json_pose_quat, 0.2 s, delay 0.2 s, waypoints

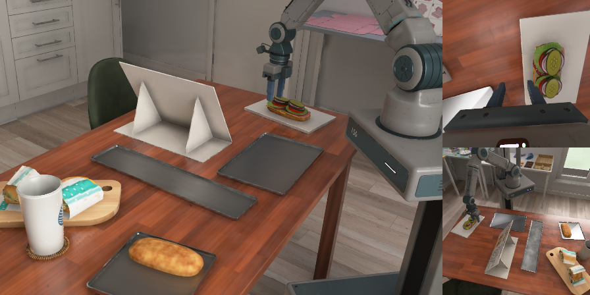R 262 -495 107, 1 0 -100, -80 -59 -1, 47. Base. Camera 800 1058 717, -20 -87 -45, -98 20 5
{"arm": {"position": [0.262, -0.495, 0.107], "rotation": [0.004, -0.893, 0.451, -0.004], "gripper": 0.047}, "base": [0.000, 0.000, 0.000]}

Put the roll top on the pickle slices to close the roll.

{"arm": {"position": [0.292, -0.447, 0.111], "rotation": [0.003, -0.890, 0.456, -0.003], "gripper": 0.051}, "base": [0.000, 0.000, -0.001]}
